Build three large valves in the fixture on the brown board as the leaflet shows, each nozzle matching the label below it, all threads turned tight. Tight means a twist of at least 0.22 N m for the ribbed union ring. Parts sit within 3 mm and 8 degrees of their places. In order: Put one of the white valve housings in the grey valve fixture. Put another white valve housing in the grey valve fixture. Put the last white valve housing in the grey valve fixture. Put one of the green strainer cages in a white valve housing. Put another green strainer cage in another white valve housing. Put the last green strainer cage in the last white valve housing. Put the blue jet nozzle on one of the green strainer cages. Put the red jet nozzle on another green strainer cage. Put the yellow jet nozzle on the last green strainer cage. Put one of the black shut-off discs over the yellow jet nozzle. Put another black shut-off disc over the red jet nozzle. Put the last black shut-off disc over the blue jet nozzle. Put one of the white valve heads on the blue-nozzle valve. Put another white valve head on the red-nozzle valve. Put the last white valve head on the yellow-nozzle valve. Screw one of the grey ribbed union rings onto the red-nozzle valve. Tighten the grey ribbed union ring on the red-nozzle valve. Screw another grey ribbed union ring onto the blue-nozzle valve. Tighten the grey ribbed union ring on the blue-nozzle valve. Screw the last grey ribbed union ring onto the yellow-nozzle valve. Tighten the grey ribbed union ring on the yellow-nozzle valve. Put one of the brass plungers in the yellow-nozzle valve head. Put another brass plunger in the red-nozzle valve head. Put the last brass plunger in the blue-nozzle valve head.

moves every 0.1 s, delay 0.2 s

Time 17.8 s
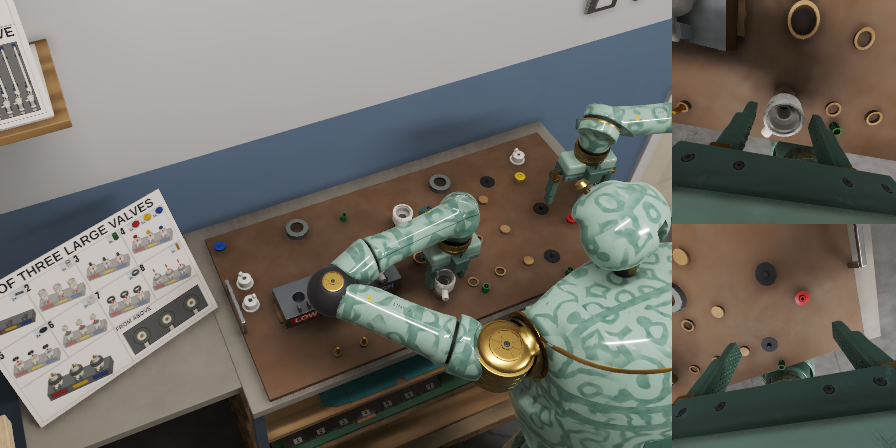C551 R637806520500600500597500522110e709753522 L562823474500600500593500537062e501774435

L501500499500500500460
L501500499500500500490
L500500499500500500490
L500500500500500500490
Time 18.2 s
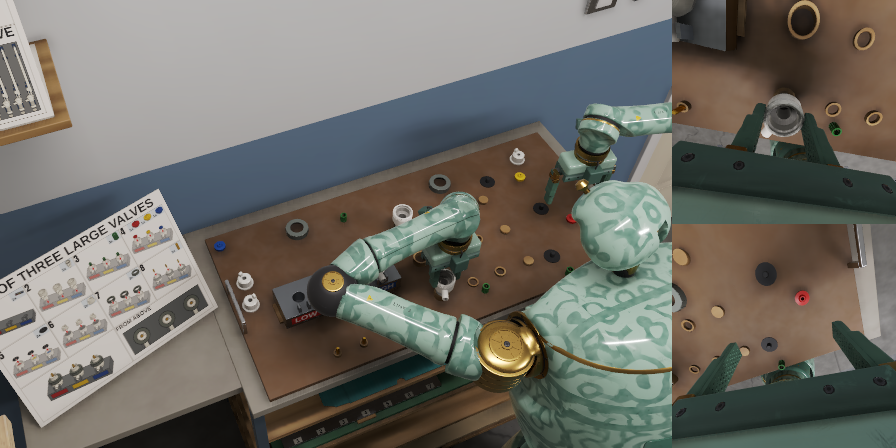C551 R636806520500600500597500522110e709753522 L562823474500600500593500537044e501774435

hold
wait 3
L500490499
L499478499
L490469500500497500500
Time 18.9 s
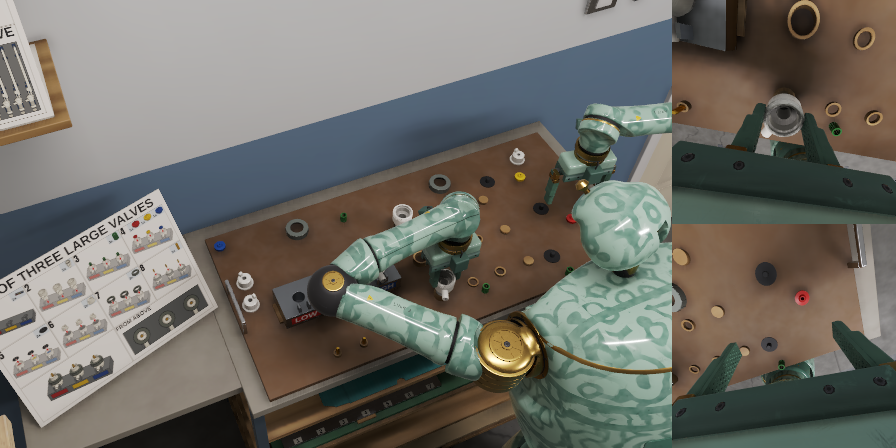C551 R636806520500600500597500522110e709753522 L562822474500600500593500537044e501774435

L479465500500493500500
L466468500500491500500
L456475500499490500500
L451483500499490500500
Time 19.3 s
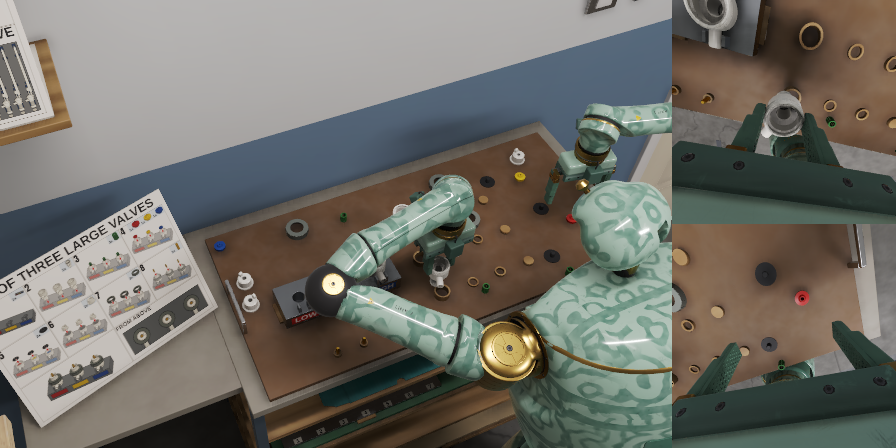C551 R637806520500600500597500522110e709753522 L556809474500600500590500543044e501766430

L448488501500490500500
L447492501500489501500
L447496500500489501500
L447502500500490501500
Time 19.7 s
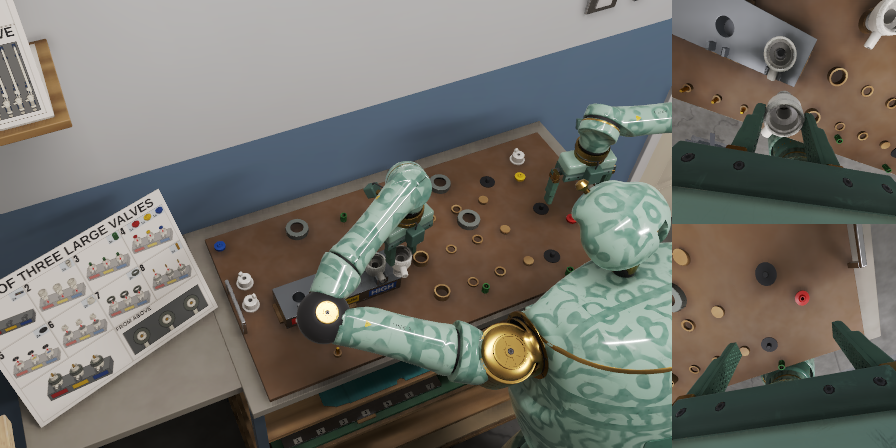C551 R637806520500600500597500522110e709753522 L534802475502600500582499557044e497765416

L448508500500490501500
L455514501500490501500
L465518501500492501500
L480518500500495501500
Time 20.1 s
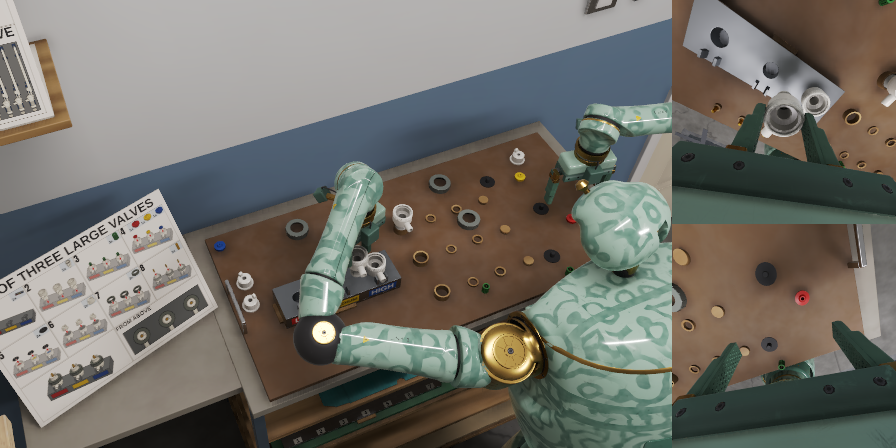C551 R636806520500600500597500522110e709753522 L512804476501600500573499569044e496769408

L493516499
L499509499
L500503500
hold
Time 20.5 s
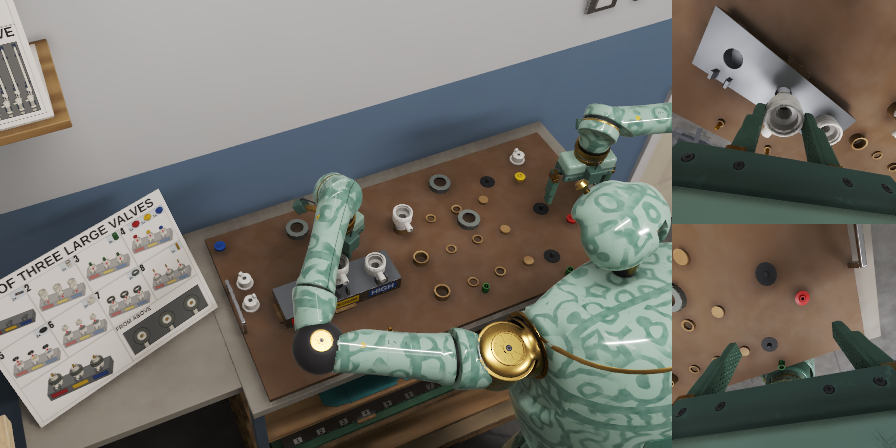C551 R636806520500600500597500522110e709753522 L505811476501600500568500573044e496773406

hold
L500503499
L499508499500500501500
L499512499
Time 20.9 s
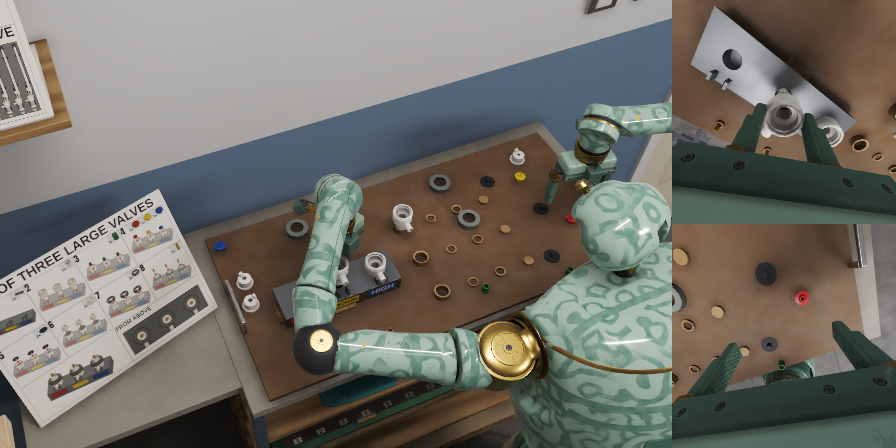C551 R636806520500600500597500522110e709753522 L505811476501600500568500573044e496773406

L500514499
L500515499
L500514500
L500510500
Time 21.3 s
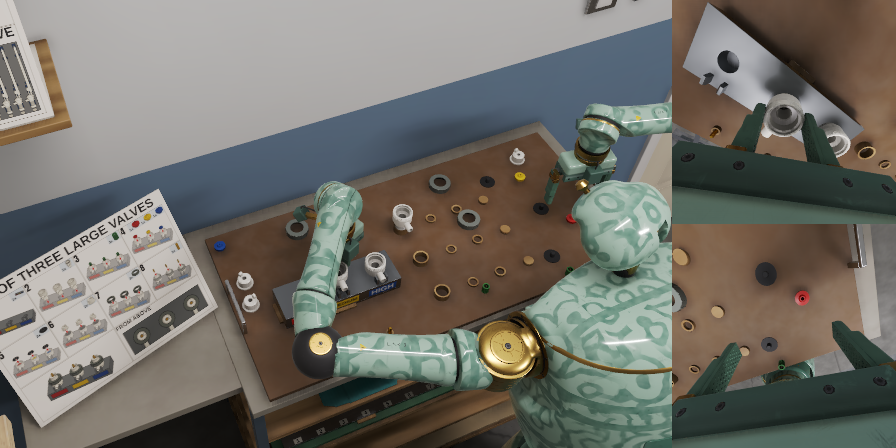C551 R636806520500600500597500522110e709753522 L504817476500600500568500573044e495775405

L500506499
hold
hold
L500500500500500500510
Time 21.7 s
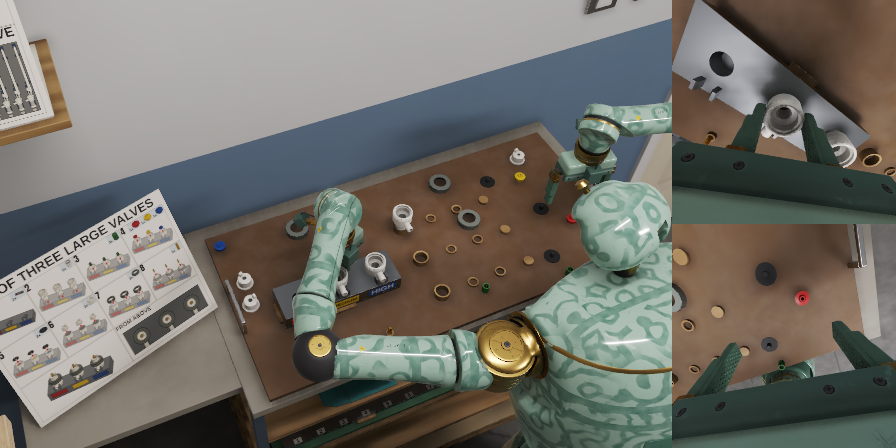C551 R637806520500600500597500522110e709753522 L504821476500600500568500573044e495777404

hold
hold
hold
hold
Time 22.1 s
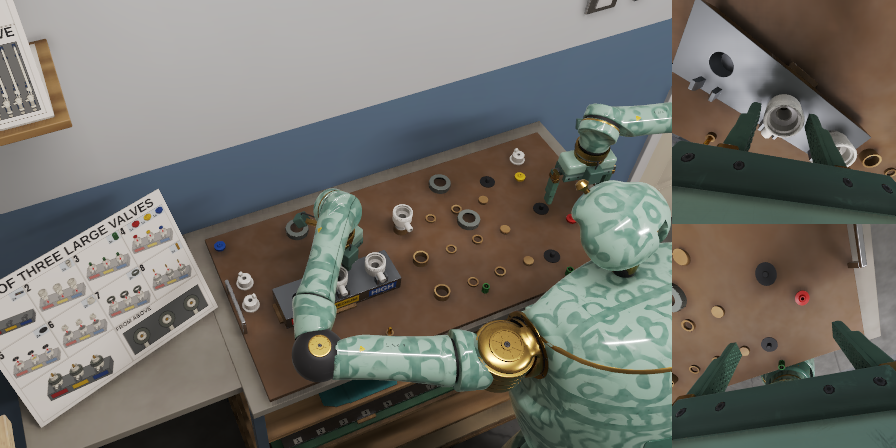C551 R636806520500600500597500522110e709753522 L504821476500600500568500573054e495777404

hold
L500490499
L502480500
L508475508
L514477517500500500509
L523485526
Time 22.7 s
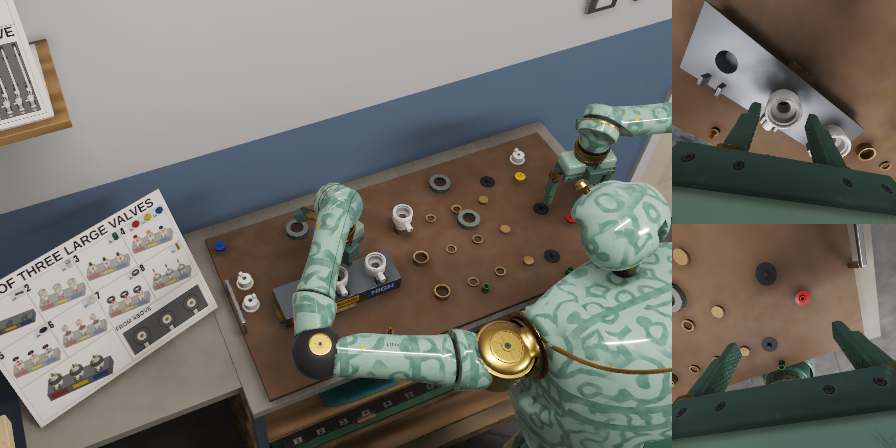C551 R636806520500600500597500522110e709753522 L505816476500600500568500573054e495776405

L530494533500501500500e505494540
L532499536e507498542
L533502537500501500500
L533503537
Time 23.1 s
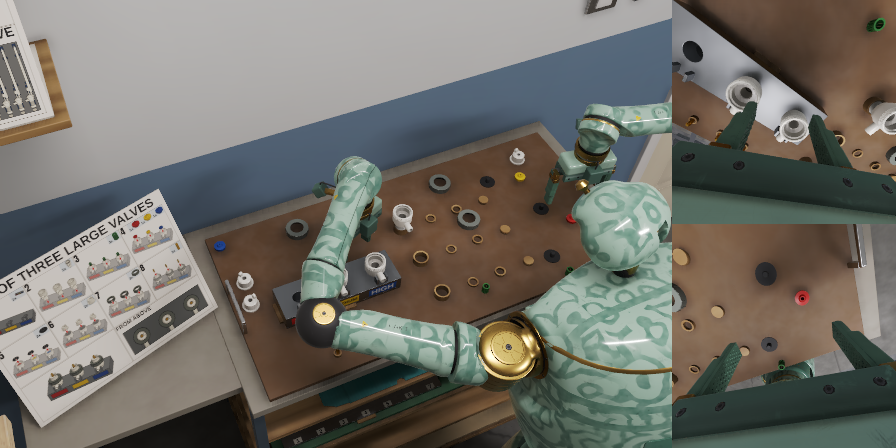C551 R637806520500600500597500522110e708753522 L516811489500600500569500572063e497771417

L533504537501501500500
L532505537501502500500
L532506536
L529506533
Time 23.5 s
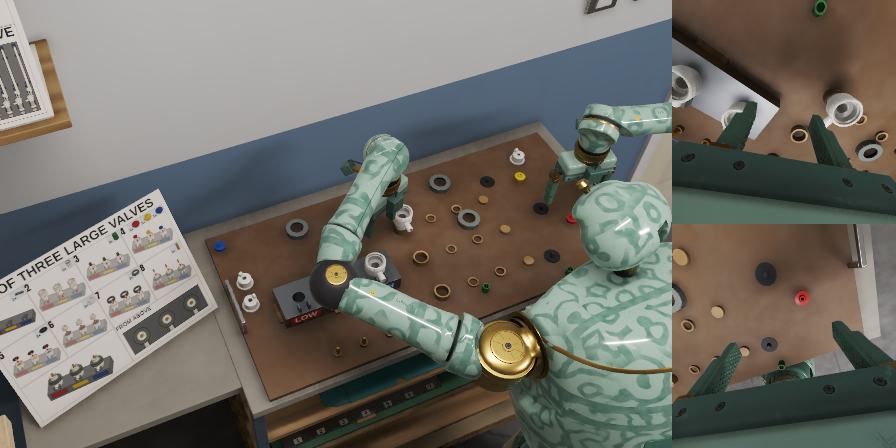C551 R636806520500600500597500522110e708753522 L530812505500600499570501572063e502770436

L525505528
L518504520501501500500
L511504513
L505502506
